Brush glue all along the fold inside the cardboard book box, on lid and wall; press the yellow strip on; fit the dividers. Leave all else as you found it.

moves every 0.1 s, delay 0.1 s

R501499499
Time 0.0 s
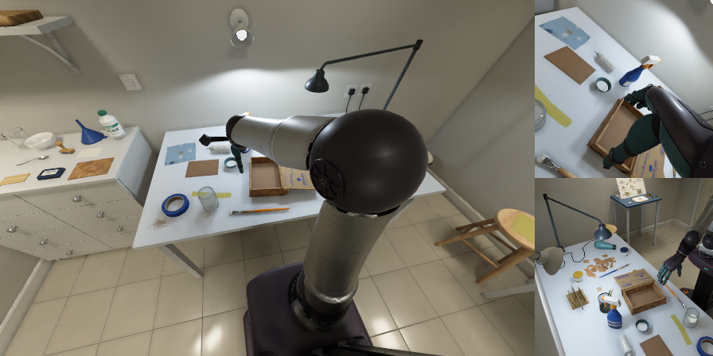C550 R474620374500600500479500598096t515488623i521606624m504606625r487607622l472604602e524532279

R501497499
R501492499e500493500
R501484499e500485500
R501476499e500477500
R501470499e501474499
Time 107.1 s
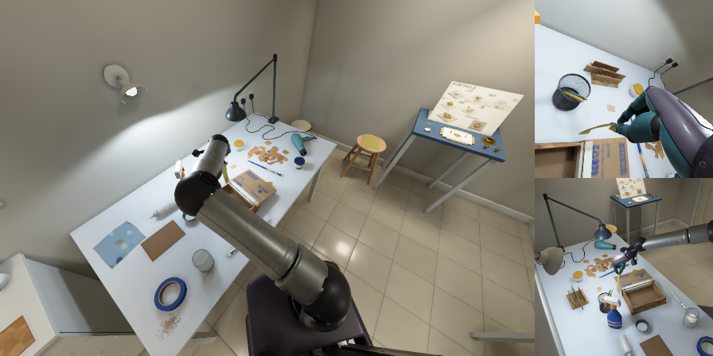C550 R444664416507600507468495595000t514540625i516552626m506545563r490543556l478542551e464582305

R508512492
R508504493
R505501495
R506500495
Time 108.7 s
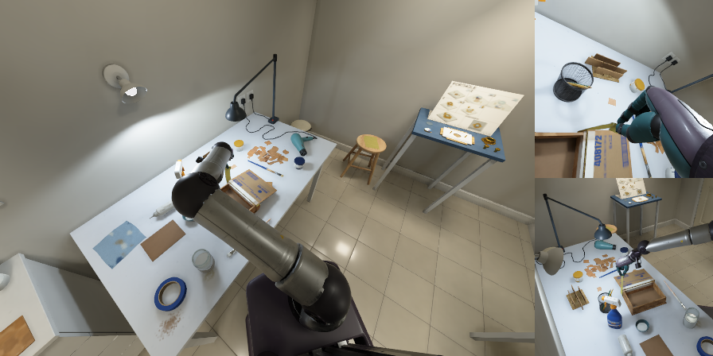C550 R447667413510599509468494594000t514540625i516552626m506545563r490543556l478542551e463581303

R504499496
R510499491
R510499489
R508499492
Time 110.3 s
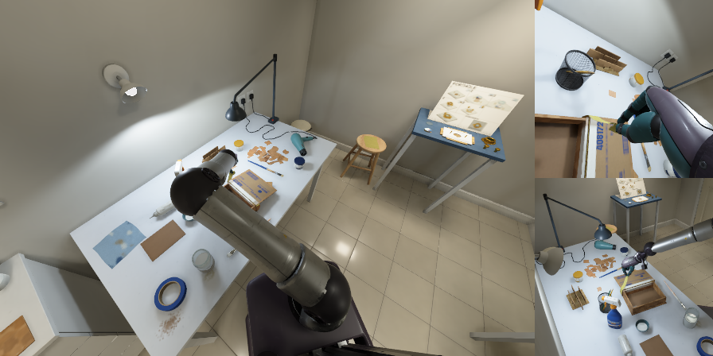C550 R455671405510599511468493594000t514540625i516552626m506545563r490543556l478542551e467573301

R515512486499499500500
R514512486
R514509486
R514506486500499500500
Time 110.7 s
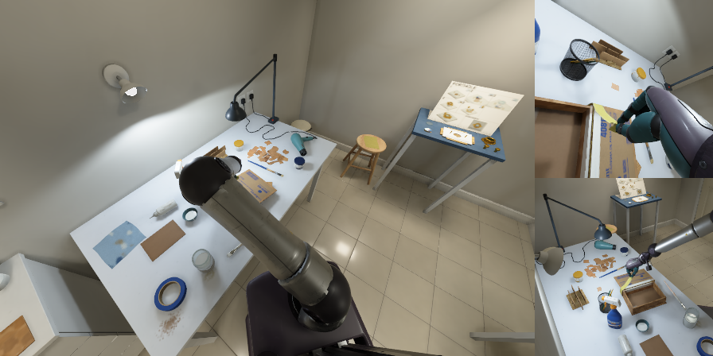C550 R459676401510599510467494594000t514540625i516552626m506545563r490543556l478542551e473567304

R514503486
R513500487
R513499487
R512498487
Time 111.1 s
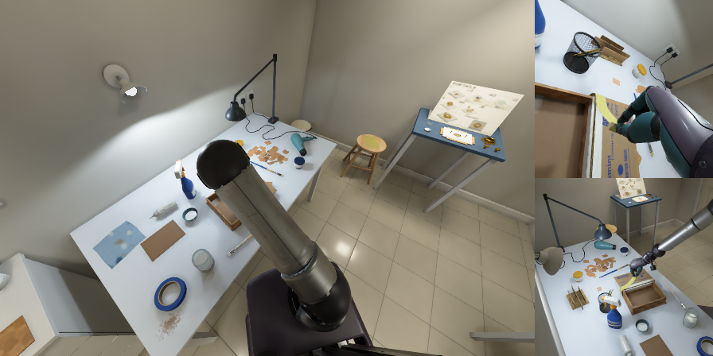C550 R463676397510599510466494594000t514540625i516552626m506545563r490543556l478542551e480562308

hold
hold
R502500498
hold
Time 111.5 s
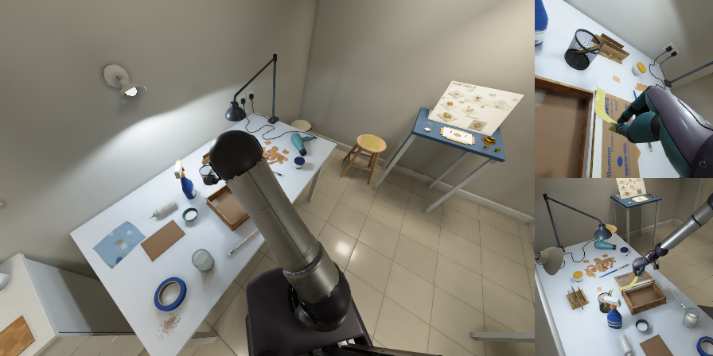C550 R465676394510599510466494594000t514540625i516552626m506545563r490543556l478542551e487558310

R502499499
hold
hold
R498494502499500501500
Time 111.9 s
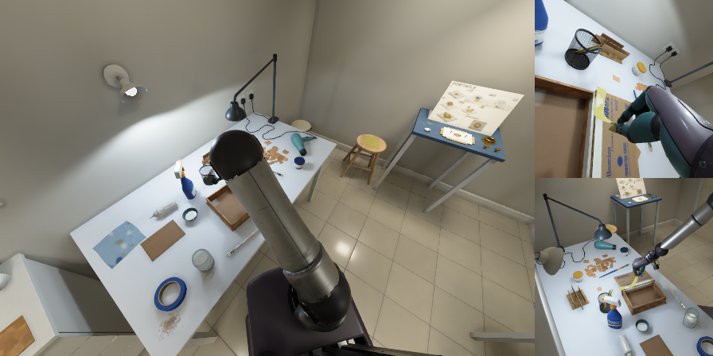C550 R465676394510599510466494594000t514540625i516552626m506545563r490543556l478542551e487558310

R495489505499501502500
R492484508499501502500
R491483508
R490483509499501501500
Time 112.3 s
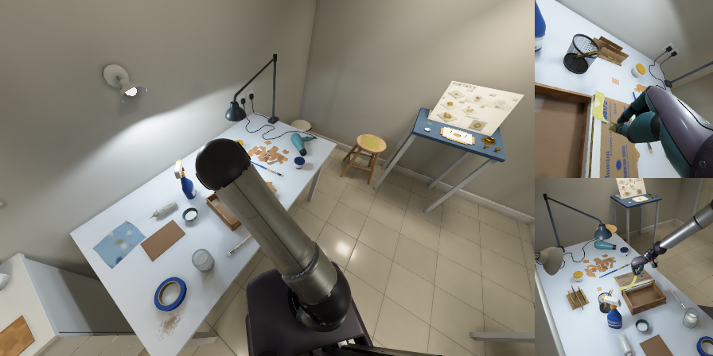C550 R463673396509599509467494594000t514540625i516552626m506545563r490543556l478542551e481560306

R491484508499502501500
R491485508499502501500
R492487507
R497490503500501501500
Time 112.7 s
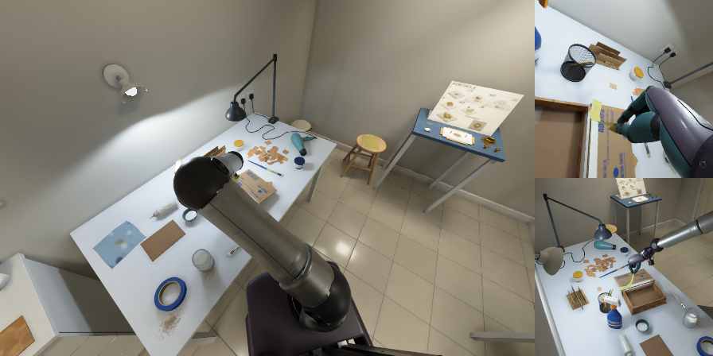C550 R459667400508599508469495595000t514540625i516552626m506545563r490543556l478542551e471566298

R503494498
R507496494
R508498492
R506499494
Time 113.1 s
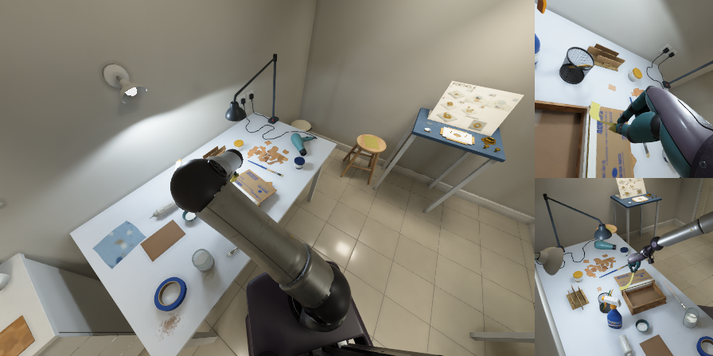C550 R460666399507599508469495595000t514540625i516552626m506545563r490543556l478542551e471565298

Re504496502
hold
hold
hold
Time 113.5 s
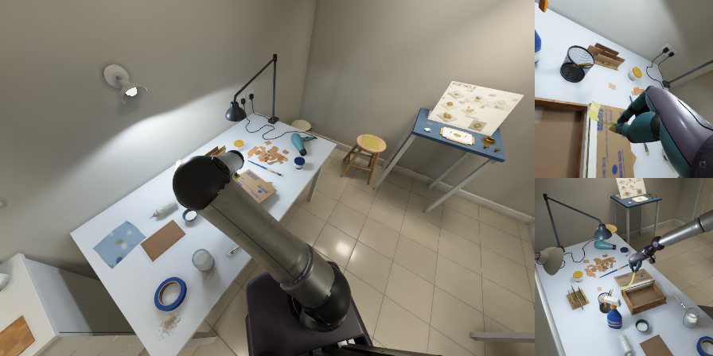C550 R461666398507599508469495595000t514540625i516552626m506545563r490543556l478542551e473563298

hold
hold
hold
hold
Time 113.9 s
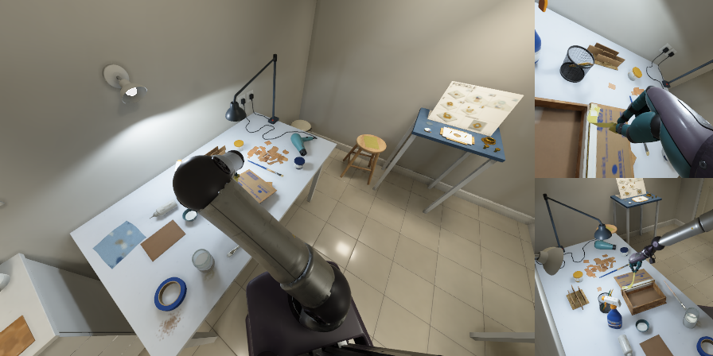C550 R461666398507599508469495595000t514540625i516552626m506545563r490543556l478542551e473563298

R501499497499496500500
R501499495499492500500
R503499494499491500500
R504499493500492500500
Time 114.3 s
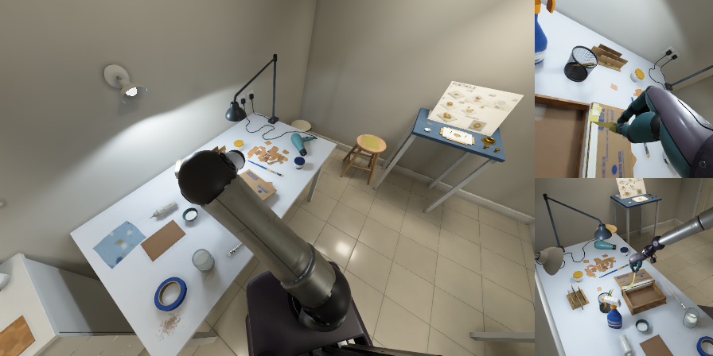C550 R461666397507600507464496593000t514540625i516552626m506545563r490543556l478542551e475561299

R505499493500494500500
R506499494500495500500
hold
R504499497499498500500
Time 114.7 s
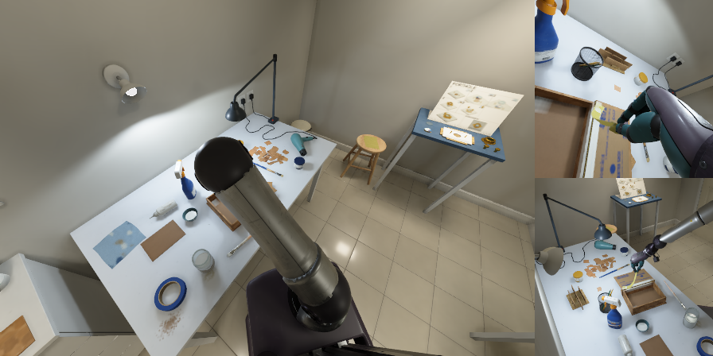C550 R462666395507599508458496590000t514540625i516552626m506545563r490543556l478542551e483557302

hold
hold
R501499499
hold
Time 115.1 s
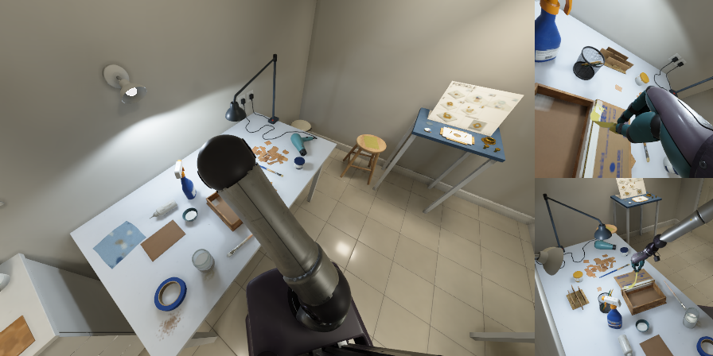C550 R463666395507600507457497590000t514540625i516552626m506545563r490543556l478542551e484556303

hold
hold
hold
hold
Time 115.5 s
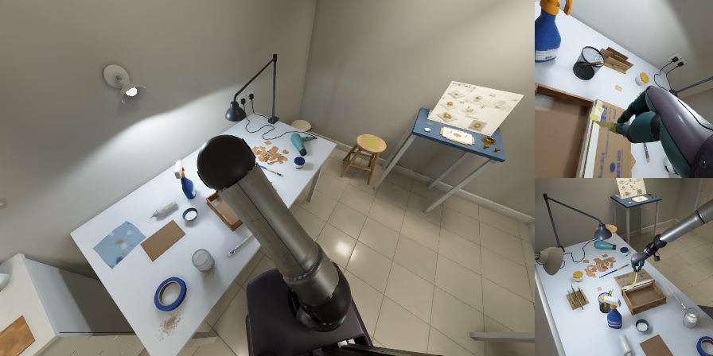C550 R462666395507600507457497590000t514540625i516552626m506545563r490543556l478542551e484556303

R504503498501500500500
R506507497501500499500
R508510496
R508511495501500499500
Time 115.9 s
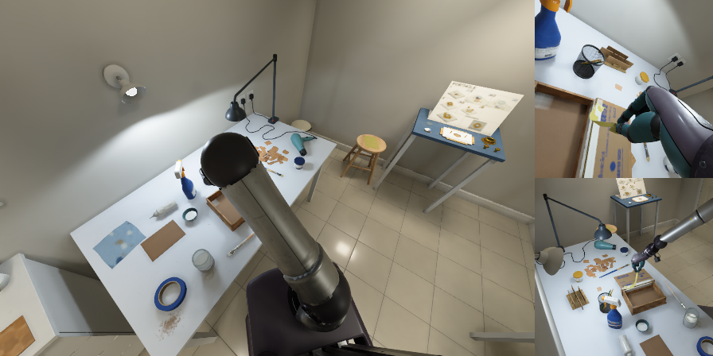C550 R464668394507599507456496590000t514540625i516552626m506545563r490543556l478542551e486555305

R509512494
R510512493501499499500
R510512492500498499500
R510510492
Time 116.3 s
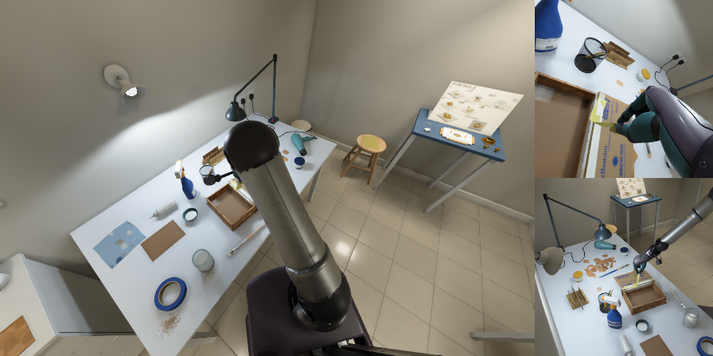C550 R466672393508599508456496590000t514540625i516552626m506545563r490543556l478542551e494554310

R509510492500498500500
R508509493501498500500
R506507495
hold
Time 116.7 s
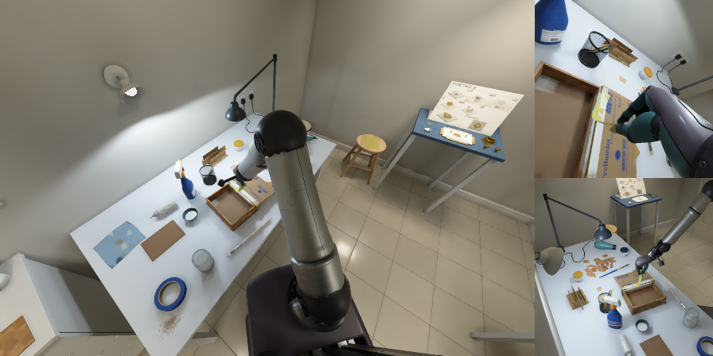C550 R469676390509599509454496589000t514540625i516552626m506545563r490543556l478542551e507553318

hold
hold
R501499499
hold
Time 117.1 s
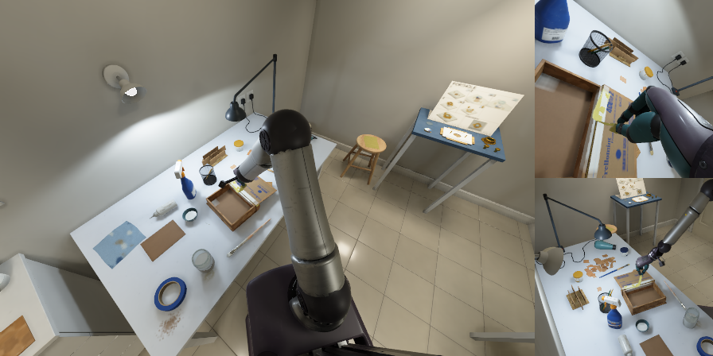C550 R469676390509599509454496589000t514540625i516552626m506545563r490543556l478542551e510554320

R503501498499499501500
R506506496499497501500
R508510494499496501500
R509511493499495501500
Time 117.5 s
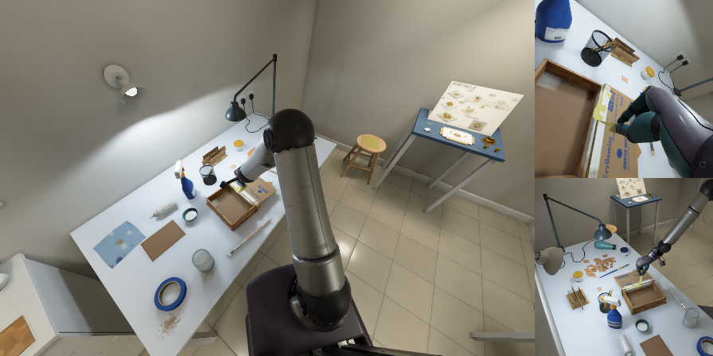C550 R470677389508599508452497588000t514540625i516552626m506545563r490543556l478542551e512554321

R509511493498494501500
R509512493498494501500
R509512493498494502500
R508513492498494502500
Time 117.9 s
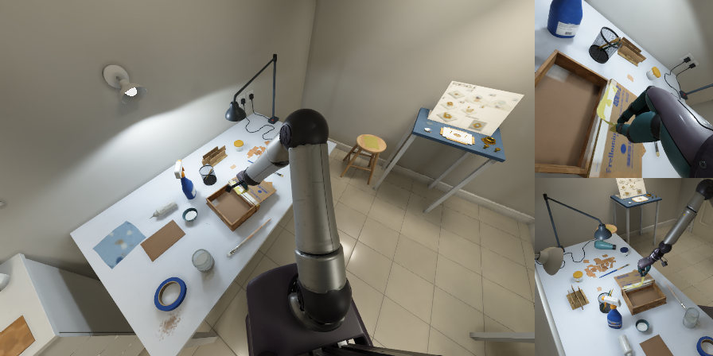C550 R473682387507600507446498584000t514541625i516552626m506545563r490543556l478542551e520557326

R508512493498493502500
R507512493498493502500
R507512494498493502500
R506512495498492502500
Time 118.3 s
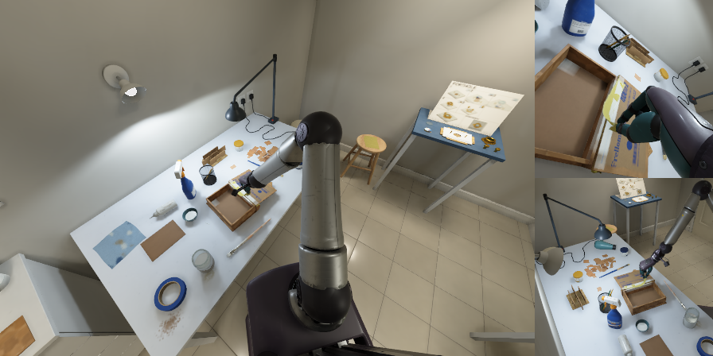C550 R475686385504600505440499580000t514541625i516552626m506545563r490543556l478542551e530561331

R506512495498492502500
R505512495498492502500
R504509496498494501500
hold
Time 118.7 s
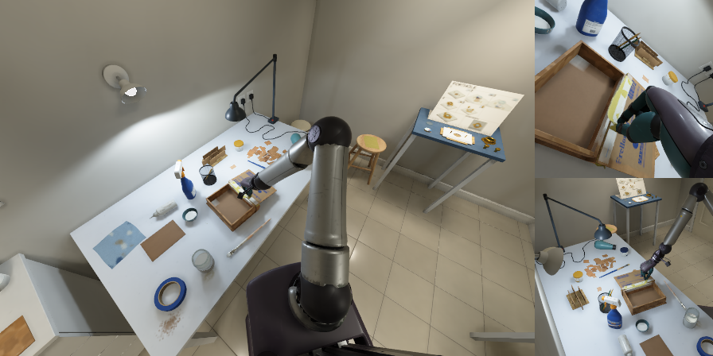C550 R477691383502600503432500573000t514541625i516552626m506545563r490543556l478542551e539567336

hold
hold
hold
R501501499497500497500
